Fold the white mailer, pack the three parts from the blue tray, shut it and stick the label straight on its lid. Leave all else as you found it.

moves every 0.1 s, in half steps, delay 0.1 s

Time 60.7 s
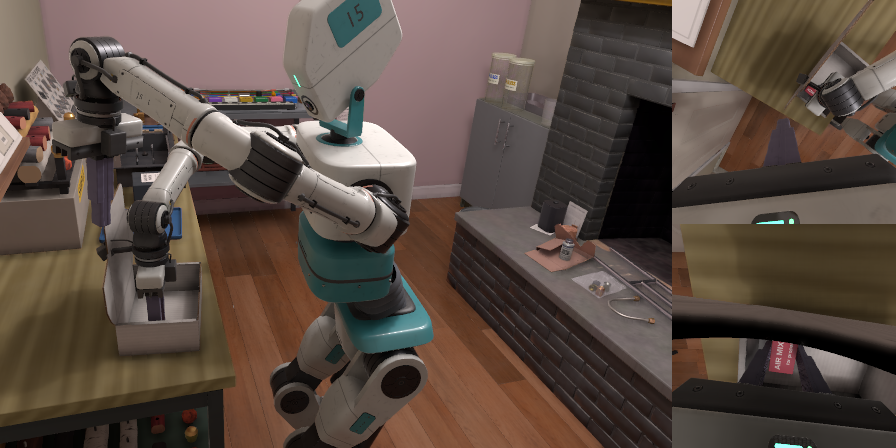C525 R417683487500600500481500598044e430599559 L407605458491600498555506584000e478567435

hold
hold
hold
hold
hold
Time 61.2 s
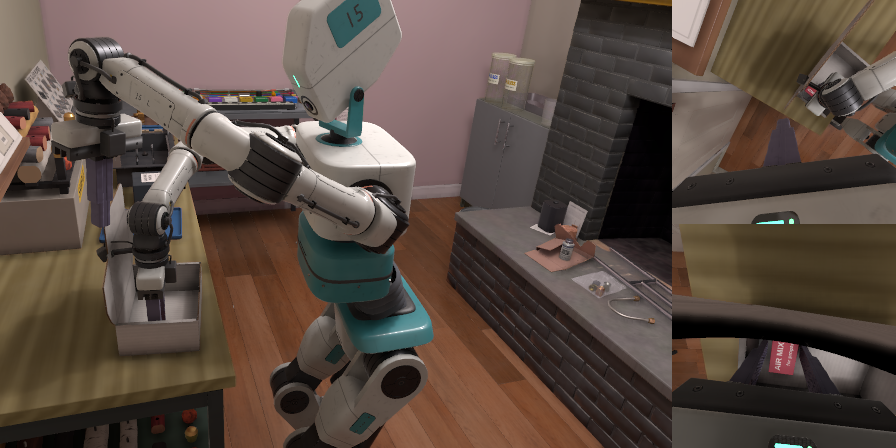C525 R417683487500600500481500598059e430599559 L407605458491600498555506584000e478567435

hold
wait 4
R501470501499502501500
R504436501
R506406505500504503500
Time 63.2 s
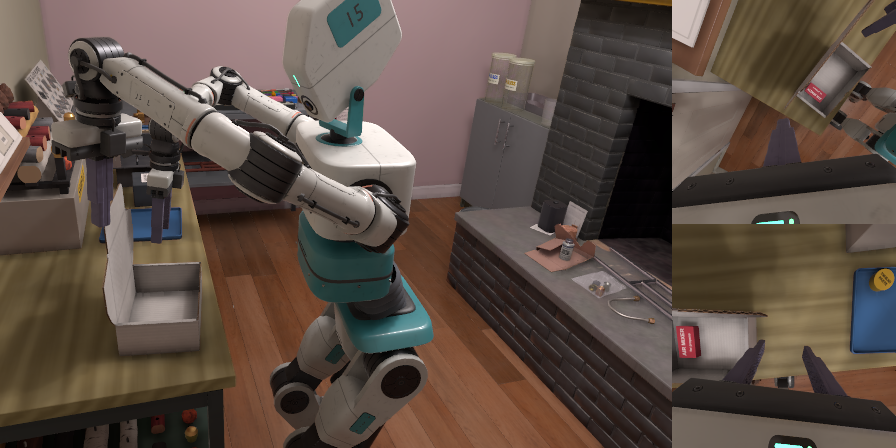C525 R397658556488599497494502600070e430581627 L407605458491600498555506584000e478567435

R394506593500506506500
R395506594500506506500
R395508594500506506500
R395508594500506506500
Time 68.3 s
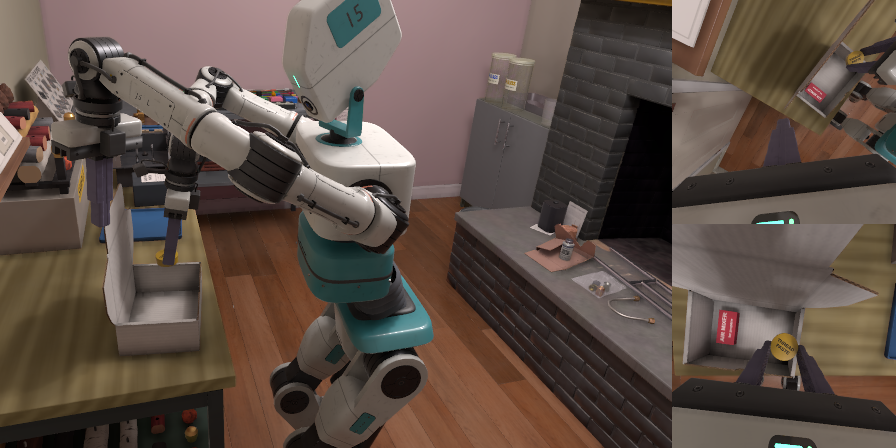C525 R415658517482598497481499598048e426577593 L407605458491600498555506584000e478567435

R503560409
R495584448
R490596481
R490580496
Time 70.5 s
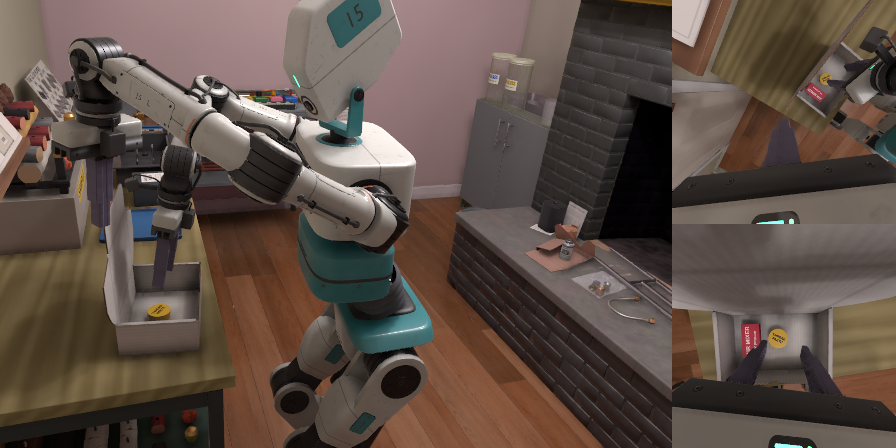C525 R415659515482598497504504600062e426577595 L407606458491600499555506584000e478567435

R476490642497530495496e513490637
R457496633497530495500e518506628
R434502626497530497500e521520612
R417504618497530497500e523526595
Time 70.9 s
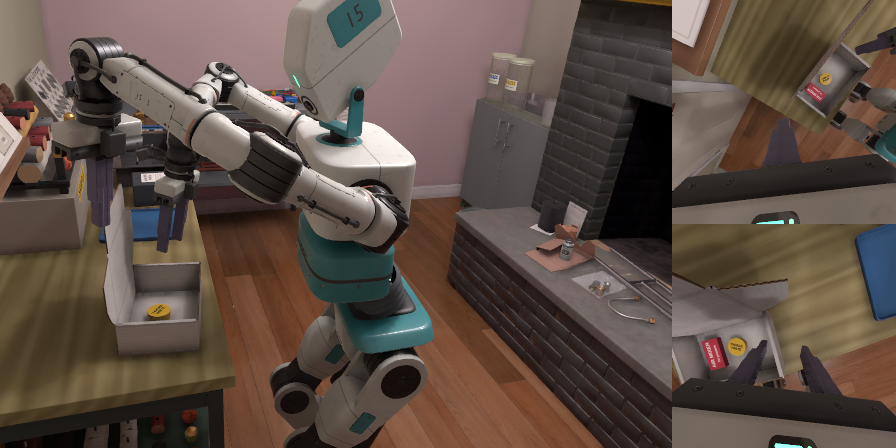C525 R410657541483599496524507597062e429576617 L407605458491600499555506584000e478567435

R406504612497530497496e522526575
R402504608499530499500
R403504607499530499496
R405504608497530497500
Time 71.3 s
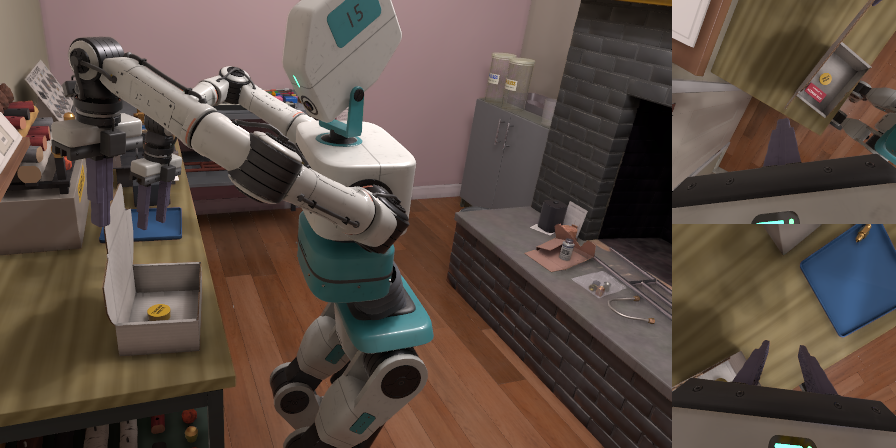C525 R388657569485599497548510587050e435584638 L407605458491600498555506584000e478567435

R405502608496530499496
R403502607497532500500e502512510
R403502607497530500496
R404504605497530500500
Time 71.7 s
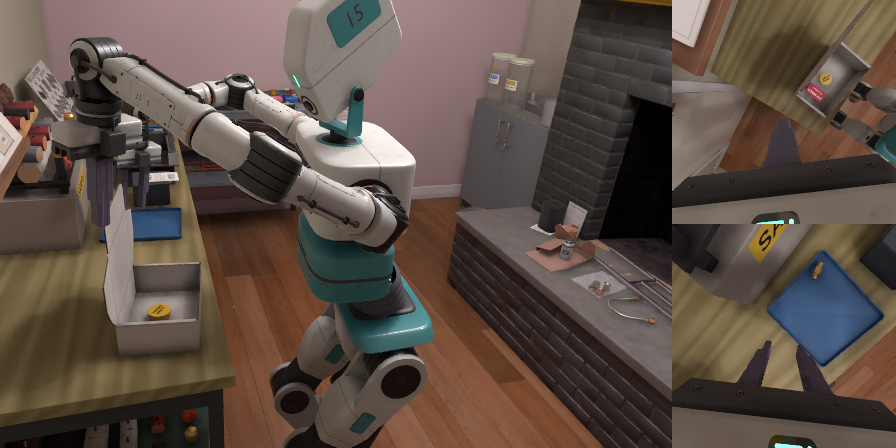C525 R370658591487599497565511575046e436587641 L407605458491600498555506584000e478567435

R407508605499530499496
R420524597499524499500
R439540585499516501500
R463542560
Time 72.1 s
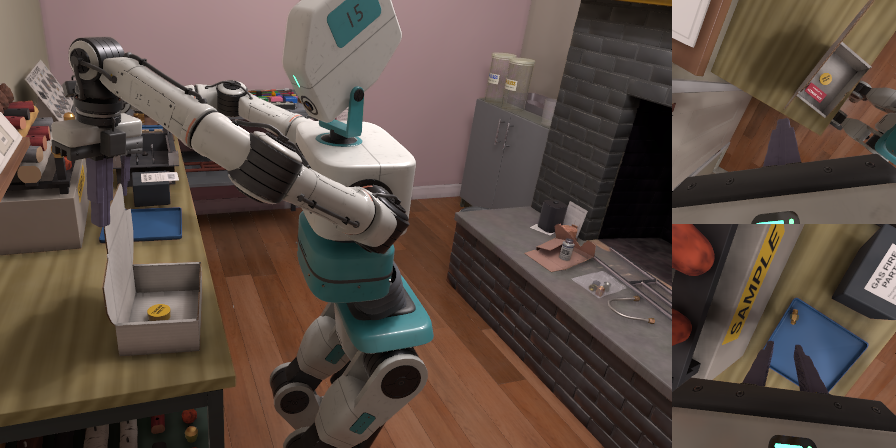C525 R350662616488599497580511558038e430594635 L407605458491600498555506584000e478567435

R481534537
R488522516
R495512506501500501497
R499504501501500501497
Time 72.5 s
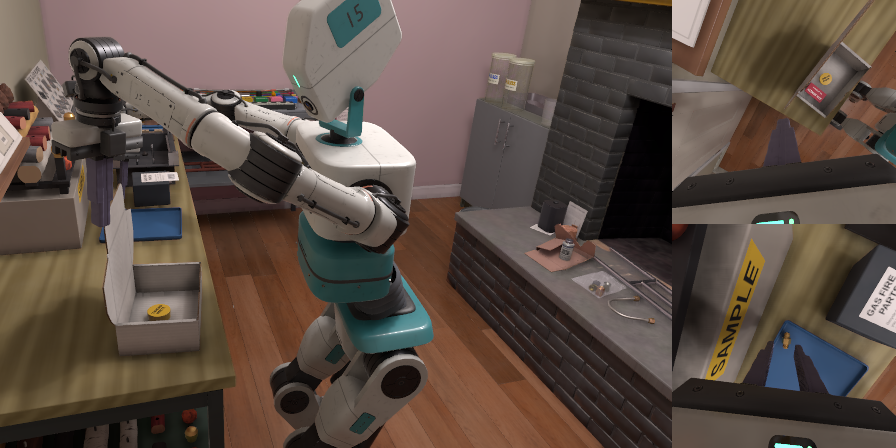C525 R346668624487599497581512557038e429598634 L407605458491600498555506584000e478567435

R499500501501500501497
hold
hold
hold
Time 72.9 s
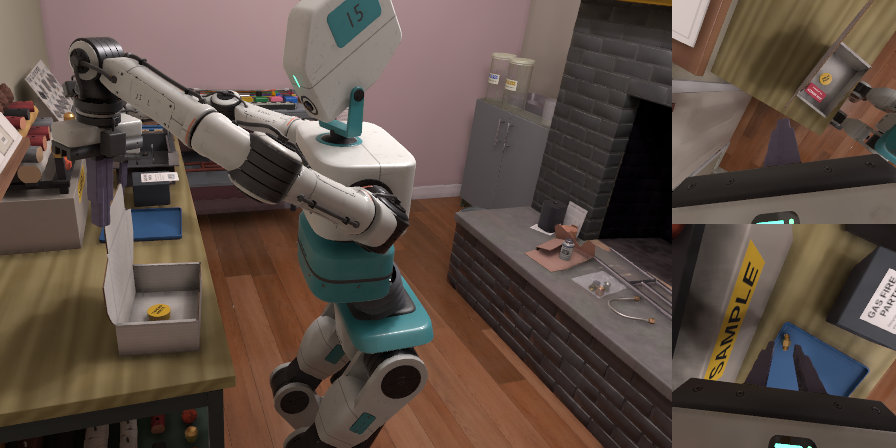C525 R346668624487599497581512557035e429598634 L407605458491600498555506584000e478567435

hold
R501528499
R501556499
R500562500
R499546501
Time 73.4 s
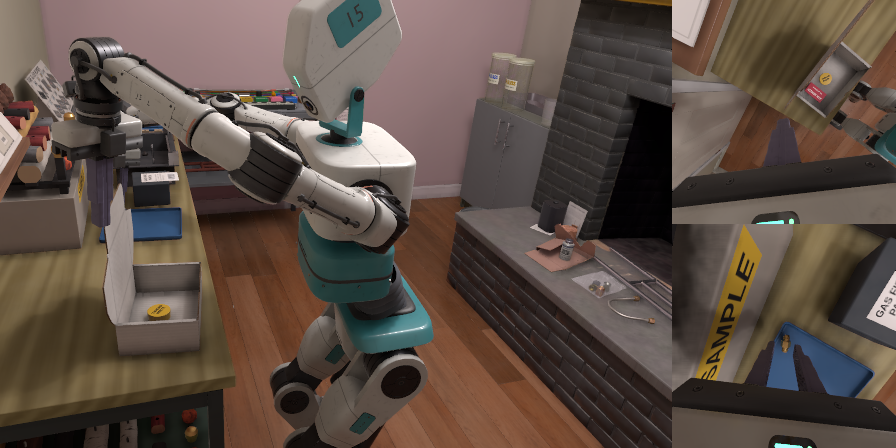C525 R346674624487599497581512557035e429600634 L407605458491600498555506584000e478567435

R503524503
R507508504
R512500508
R515500510
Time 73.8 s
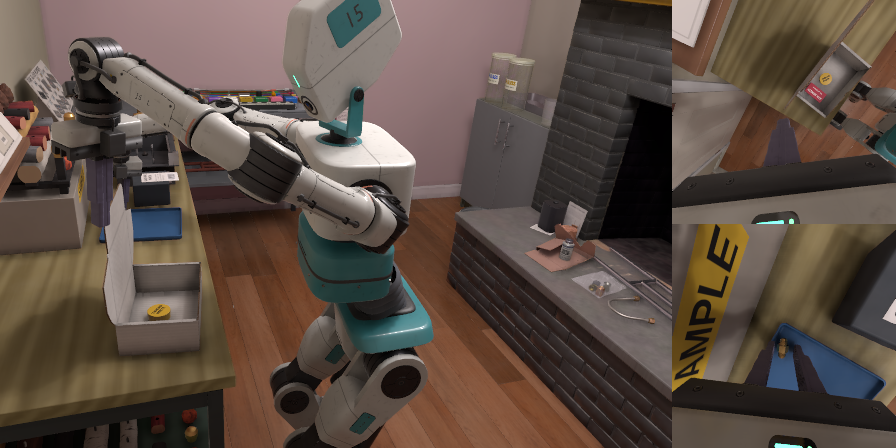C525 R346681624487599497581512557035e429603635 L407605458491600498555506584000e478567435

R516500512
R512500511e509490514
R504502504
R497504497499500499496
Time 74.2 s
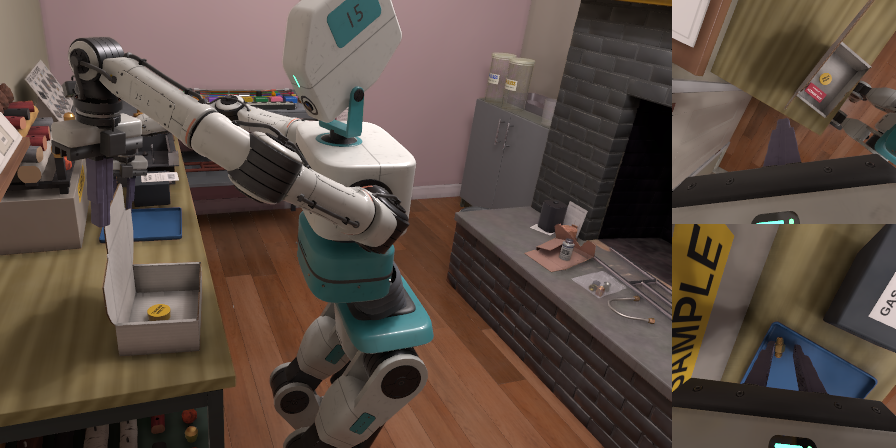C525 R349681627486599498581513557035e432601639 L407605458491600498555506584000e478567435

R496508496
R497510497
R499508499
R500504500500500500496
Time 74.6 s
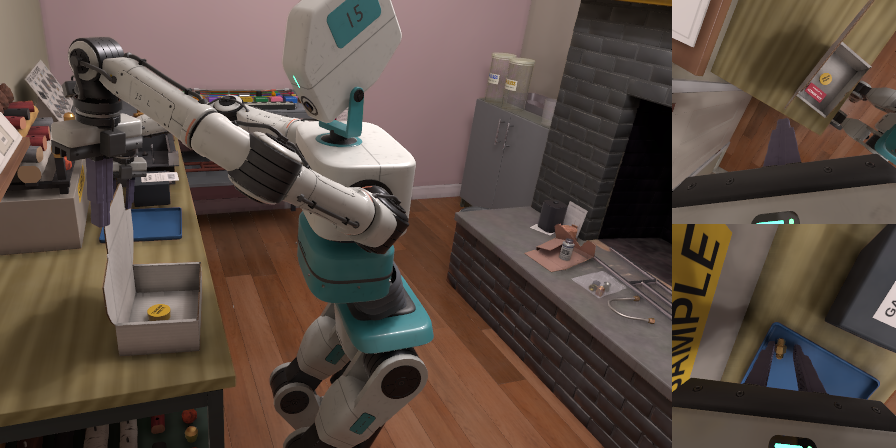C525 R349682626487599497581512557031e431602638 L407605458491600498555506584000e478567435

R500502500
R500502500500500500496
R500500500
R500500500500500500496
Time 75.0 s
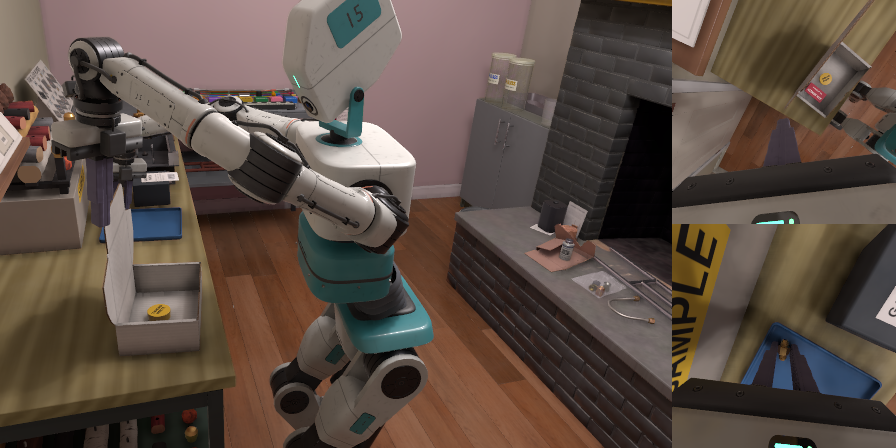C525 R349683626487599497581512557023e431603638 L407605458491600498555506584000e478567435

hold
R500500500501500501496
hold
hold
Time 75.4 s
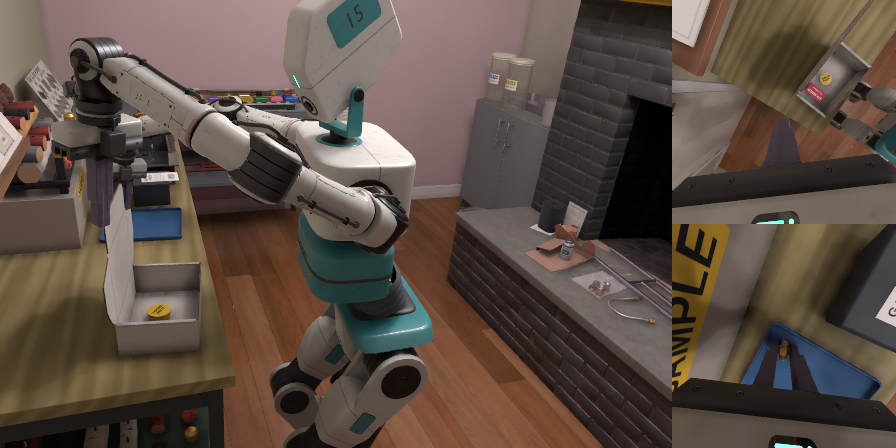C525 R349683626487599497581512557021e431602638 L407605458491600498555506584000e478567435

R500468500
R502436494
R517410475500494500500
R537406455501486499500
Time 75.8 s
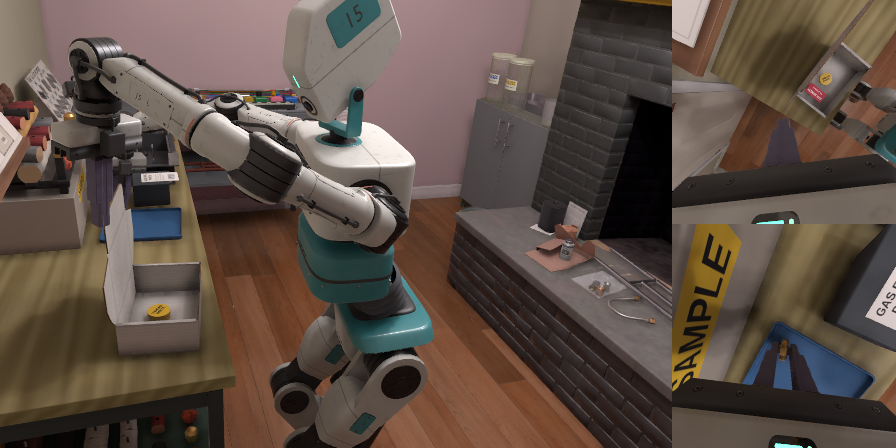C525 R349676626486599497581513557021e432599639 L407605458491600498555506584000e478567435

R564432428503472497500
R585468404504458496500
R594488394505452497500e519476517
R597492391504450496500
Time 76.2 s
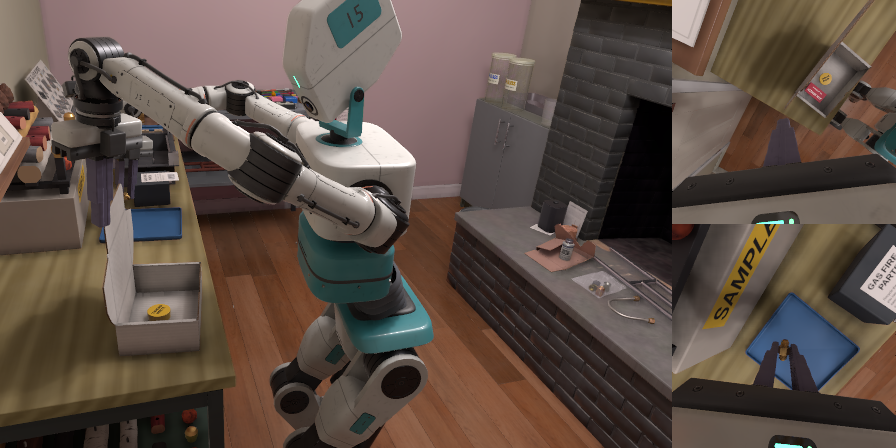C525 R361662610488599497568510573021e438592645 L407605458491600498555506584000e478568435

R598494389504448496500
R595496389504448496500
R595494389504450496500e484480470
R597494391504450496500e479474457
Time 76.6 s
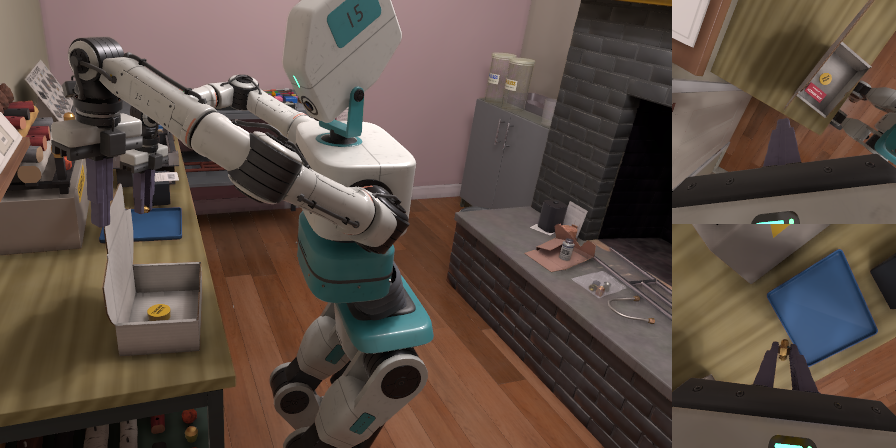C525 R382660586490599497536506593021e438588644 L407605458491600498555506584000e478567435

R595494389504448496500
R594494388504450496500
R583496382504456496500
R569496374503464497500e466476393
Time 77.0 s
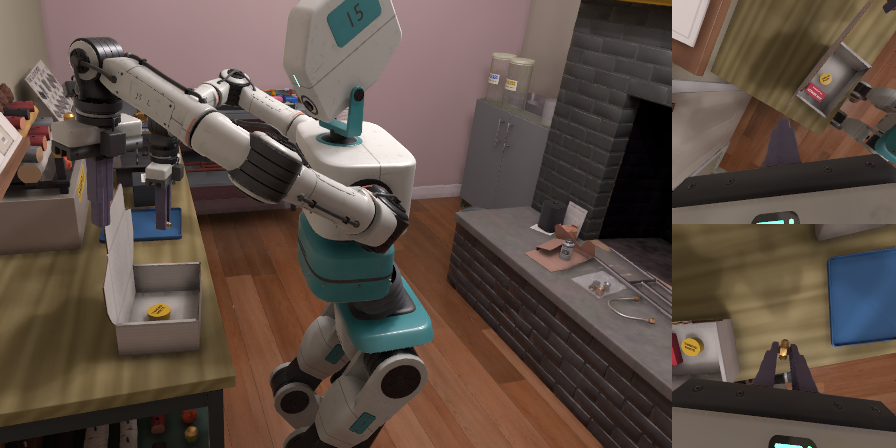C525 R405658559494600499494501600021e430581628 L407605458491600498555506584000e478567435

R545498364501478499500e471480376
R525502360e478492371
R511526373e483512381
R504552396e488528399
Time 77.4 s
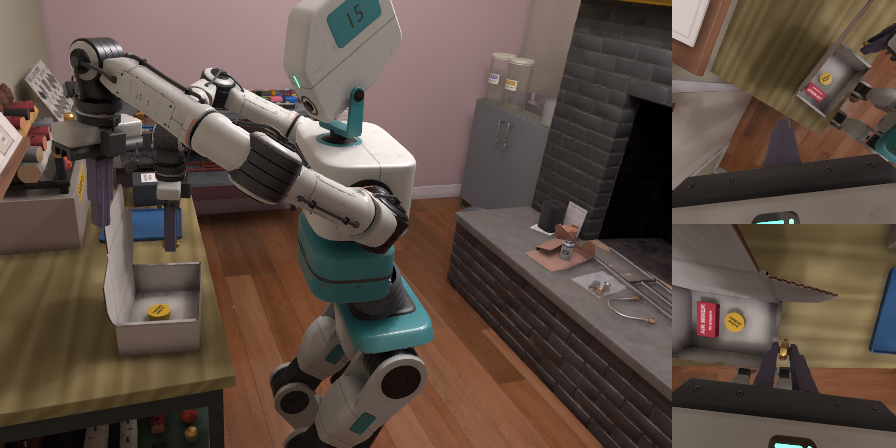C525 R413659529495600500480499598021e425580600 L407605458491600498555506584000e478567435

R496584441e488544438
R490600478e487548475
R489586498
R493558502
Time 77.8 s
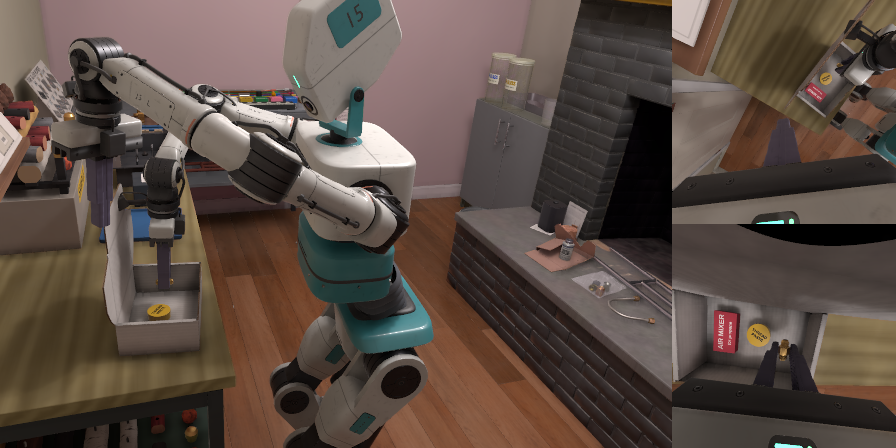C525 R412674518495600500480499598021e423587590 L407605458491600498555506584000e478567435

R497532500
R499516501500500500514
R499504501
R499498501
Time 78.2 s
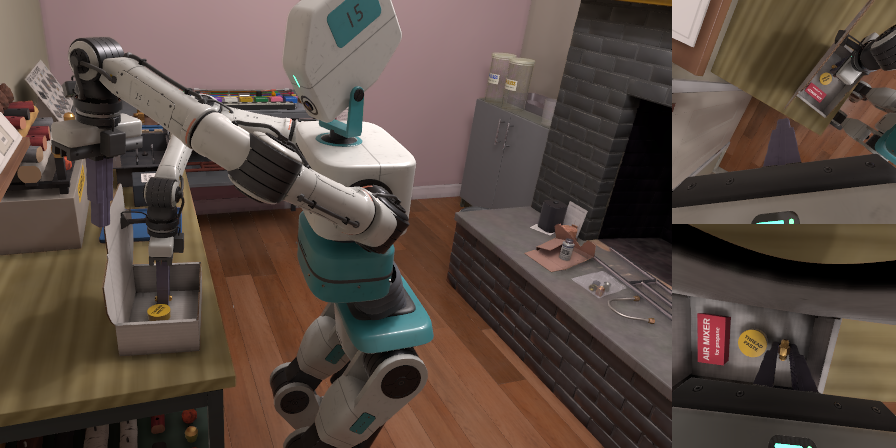C525 R412683518495600499481500598021e422592590 L407605458491600498555506584000e478567435

hold
R500498500
hold
hold
hold
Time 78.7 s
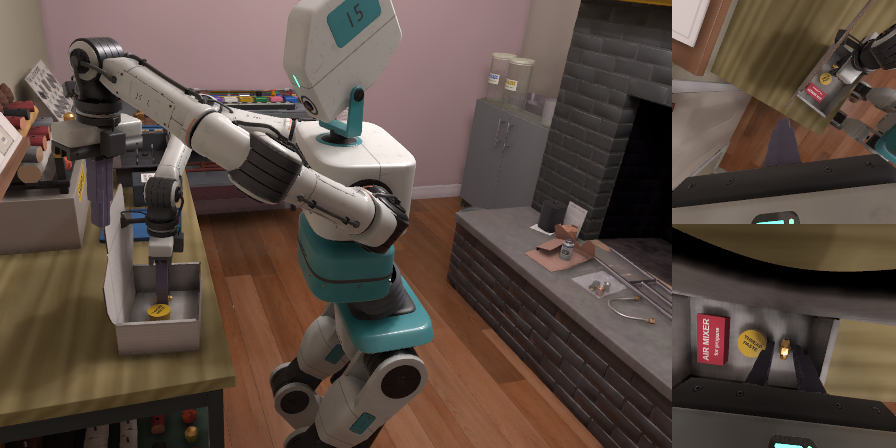C525 R411683518495600499481500598035e422591590 L407605458491600498555506584000e478567435

hold
R503470500499518499500 L492500527
R504438501497538497500 L482500556
R504412504497552495500 L474500584
R505404512497560495500 L469502601
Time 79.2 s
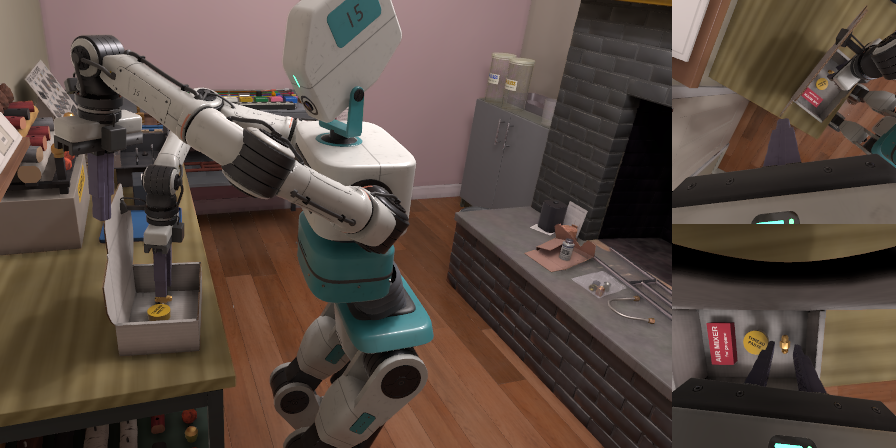C525 R412674518496600499500501600035e422588591 L405605466491600498555506584000e475567438

R503420542497564495500 L468504605500502500500e459490573
R501446578495564493500 L472508598e466492572
R492466597497564492500e518474601 L480520568
R481472600497566492500e522480599 L488534532
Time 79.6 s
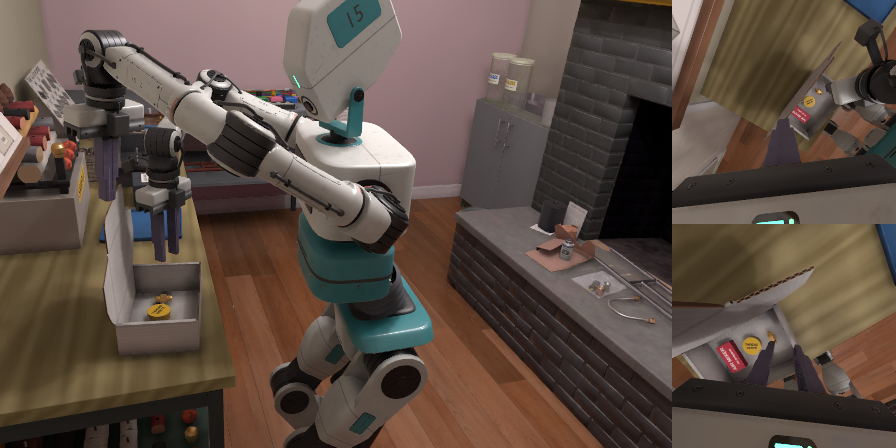C525 R413658530499600496546504588035e425579603 L399607488492600498556506583000e467565453

R462466589498566493500e524488588 L496532507
R442458577498564493500e522492565 L501522501
R427454556498564493500e515492532 L507514501
R418454529497564495500 L511514502
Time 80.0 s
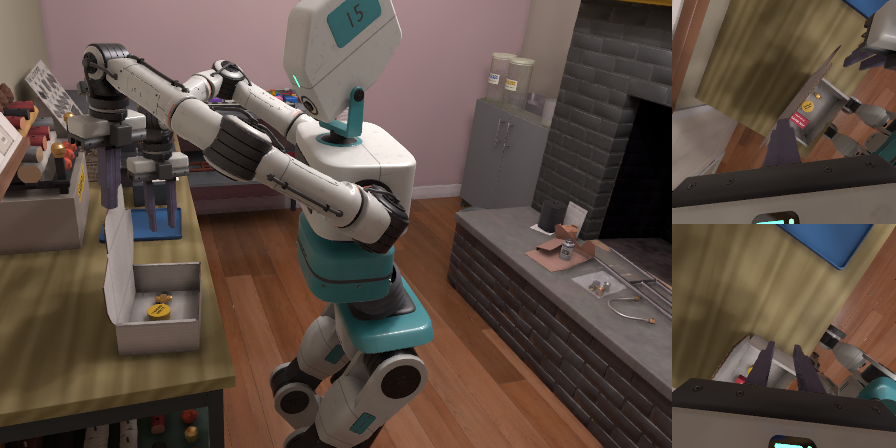C525 R403650549502600493584503555035e431576622 L398612490491600498555506583000e465567454

R426470493497554495500 L514518502
R441484470498542496500 L516522503
R467496474501524499500 L520524504
L526528504
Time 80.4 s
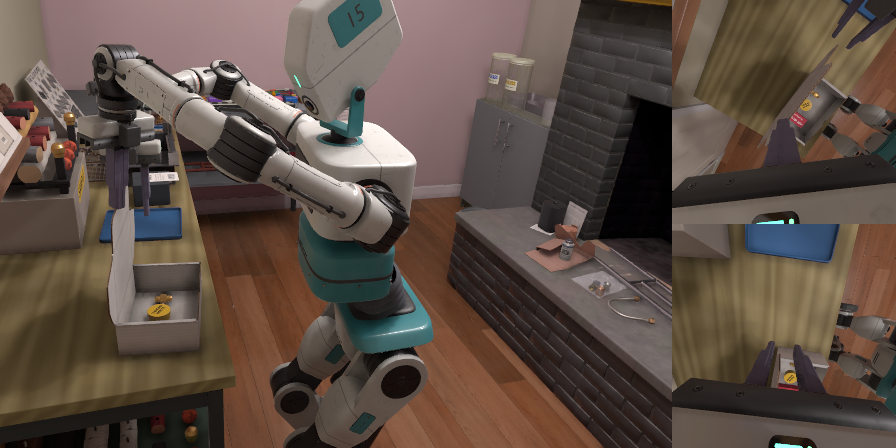C525 R389643547503599490598500520035e430575618 L402612491490599498555507583000e467567451

L530532505
L530538505
R496502499 L527544505
L524550506
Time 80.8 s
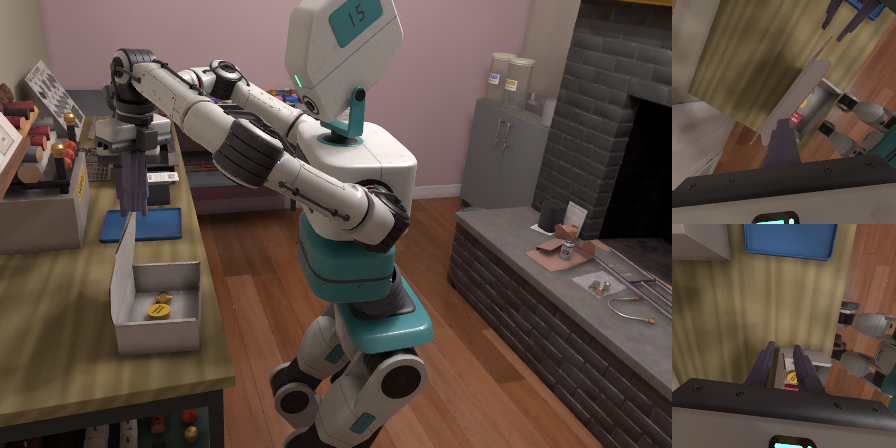C525 R389643547502599490598500519035e429575616 L409615493490599498555507583000e470567446

L522550506
L520548504e506510481
L513550503
L507552501
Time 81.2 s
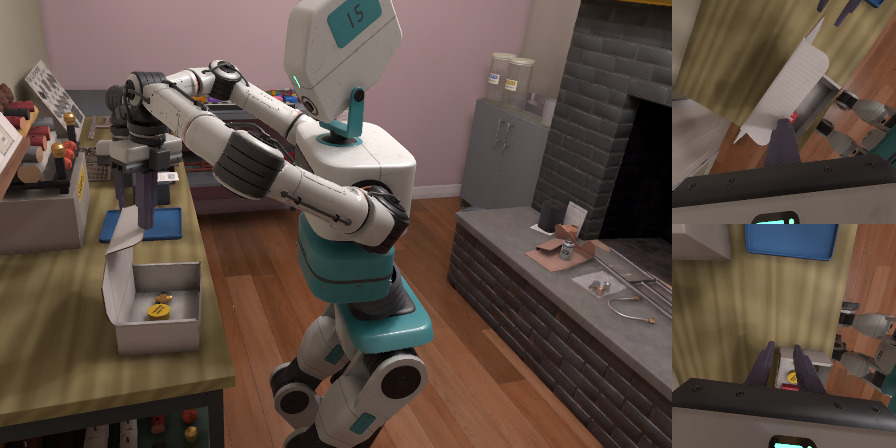C525 R389643547502599490598500519035e429575616 L414626494491600498555507583000e471570441

L500554500
L494552498
L487544497
L491536498
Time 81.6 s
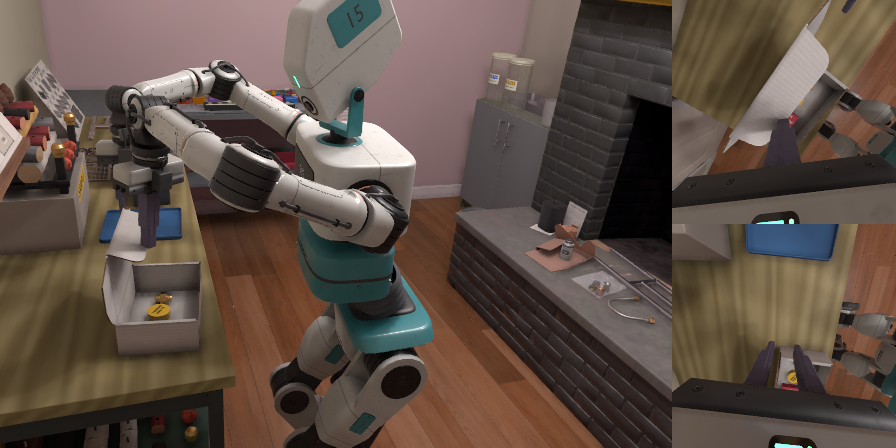C525 R388643547502599490598500519035e429575616 L414635494491600498555506583000e470573439

L513516503500508500500
L541500505501518499534e519496479
L556492488503528497500e534496461
L558494458503534497500
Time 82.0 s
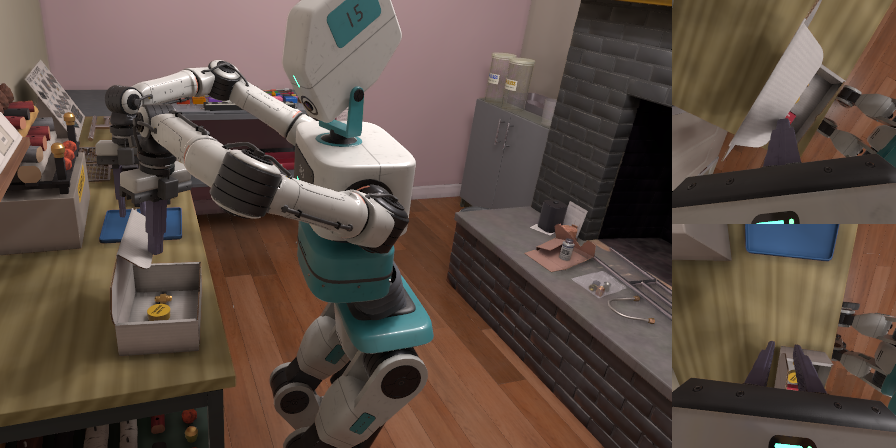C525 R388643547502599490598500519035e429575616 L419637494491600500563505578000e471575437

L546502423504538498500
L533508399504540498500
L526512389503540497500e571536435
L517514390503540497500
